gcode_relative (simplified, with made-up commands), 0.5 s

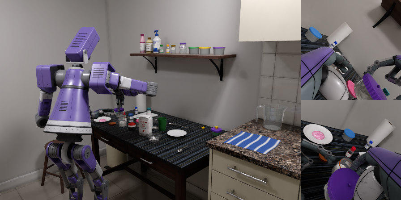R 414 -139 196, 0 1 -100, 97 22 0, 70, tips 15 5 125, 23 90 125, 5 89 125, -10 43 56. L 402 -70 165, 17 -98 -9, -98 -17 0, 92, tips 15 7 124, 24 -100 125, 6 -100 125, -10 -40 66. Base. Camera -1360 -812 710, 95 22 -23, 22 -97 -2

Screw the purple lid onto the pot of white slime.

T1 G91 G1 X-7.2 Y-4.5 Z-14.9 A0.0 B0.0 C4.0 S54.4
T1 M100 (thumb) 1.2 0.3 -0.4
T1 M100 (middle) -0.1 -0.6 -1.5
T2 G91 G1 X-1.7 Y9.0 Z-0.7 A0.0 B0.0 C0.0 S92.7
